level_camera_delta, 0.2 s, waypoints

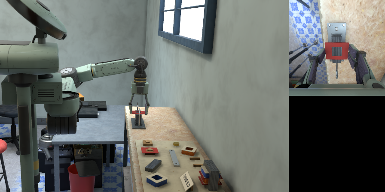R -7 456 1603, 0 100 0, 100 0 8, 65. Base. Camera 531, 1 23 97, 100 -5 0

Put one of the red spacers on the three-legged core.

R500504500500500500497 B500500500
